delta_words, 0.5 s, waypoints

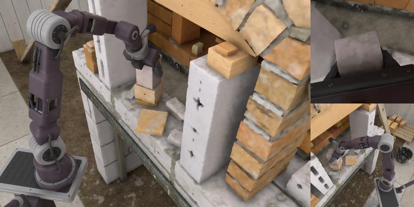R -13 608 871, 25 85 47, 89 0 -46, 69. Camera 742, 0 66 75, 100 -1 0

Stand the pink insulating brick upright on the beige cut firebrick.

R right 0 tipaway 0 open 30
